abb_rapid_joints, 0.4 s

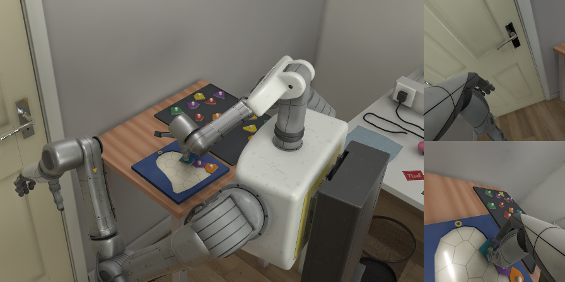R joints 42 55 -70 124 36 -114 145, 523 -313 33, 0 0 -100, 30 -95 0, 1, tips 16 37 134, 17 62 136, 7 47 76, -11 44 68. L joints 37 12 -6 118 9 -115 20, 635 226 224, 0 0 -100, -100 0 0, 104, tips 9 10 133, 25 -112 135, 6 -113 135, -11 -113 131. Torso joints 741. Base. Camera -297 971 1341, 38 -68 -63, -86 -51 3
T_ROB_R: MoveAbsJ [41.8,55.3,-69.6,123.7,36.4,-113.9,144.8], vmax, fine, tool0;
T_ROB_R: g_MoveTo 1.2;
T_ROB_R: Set_thumb [16.4,37.4,134.1];
T_ROB_R: Set_index [17.1,62.1,135.7];
T_ROB_R: Set_middle [7.1,47.5,76.3];
T_ROB_R: Set_ring [-10.7,43.6,68.1];
T_ROB_L: MoveAbsJ [37.2,11.6,-5.7,117.6,8.7,-115.4,19.9], vmax, fine, tool0;
T_ROB_L: g_MoveTo 103.7;
T_ROB_L: Set_thumb [8.8,9.9,133.1];
T_ROB_L: Set_index [24.9,-112.5,134.8];
T_ROB_L: Set_middle [6.5,-112.5,135.3];
T_ROB_L: Set_ring [-11.4,-113.1,131.3];
Set_torso [740.7];
Set_base [0.0,0.0,0.0];

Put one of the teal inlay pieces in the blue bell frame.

T_ROB_R: MoveAbsJ [41.4,55.5,-69.8,123.7,36.0,-113.5,144.8], vmax, fine, tool0;
T_ROB_R: g_MoveTo 0.0;
T_ROB_R: Set_thumb [16.3,39.7,133.8];
T_ROB_R: Set_index [17.1,59.9,135.1];
T_ROB_R: Set_middle [7.1,47.4,76.5];
T_ROB_R: Set_ring [-10.8,43.6,68.5];
Set_base [0.0,-0.1,0.0];
